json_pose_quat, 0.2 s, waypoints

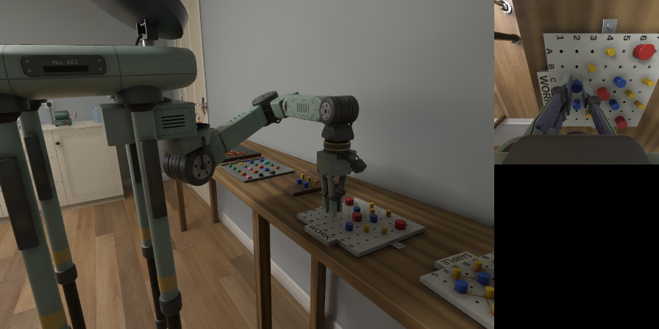R 522 -260 57, 0 0 -100, 100 -2 0, 16. Base. Camera 6 -788 383, 44 86 -28, 88 -46 -4
{"arm": {"position": [0.522, -0.260, 0.057], "rotation": [0.002, -0.714, -0.700, 0.001], "gripper": 0.016}, "base": [0.000, 0.000, 0.000]}

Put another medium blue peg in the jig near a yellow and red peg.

{"arm": {"position": [0.522, -0.260, 0.049], "gripper": 0.000}}
